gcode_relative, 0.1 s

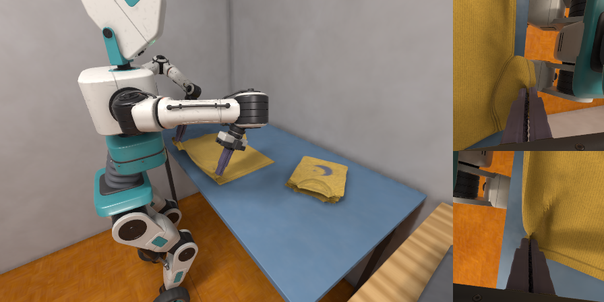R 315 -185 51, -49 -4 -87, 87 7 -50, 2. L 242 133 90, -48 -12 -87, -82 -28 50, 4. Base. Camera 16 -824 555, 41 77 -50, 87 -48 -4

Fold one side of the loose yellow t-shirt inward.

T1 G91 G1 X2.0 Y0.1 Z0.2 A-0.1 B0.5 C0.0 S0.0
T2 G91 G1 X7.3 Y0.4 Z4.7 A-0.2 B0.8 C-1.7 S2.8
